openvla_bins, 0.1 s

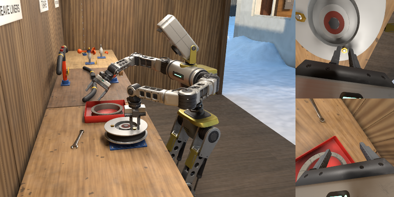R -353 -27 1819, -61 79 -12, -80 -60 7, 90. L -68 154 1500, -1 94 34, 99 -5 15, 25. Base. Camera 753, 0 -94 -33

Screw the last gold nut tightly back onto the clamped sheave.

128 128 128 128 128 128 209 128 128 128 128 128 128 58 128 128 128
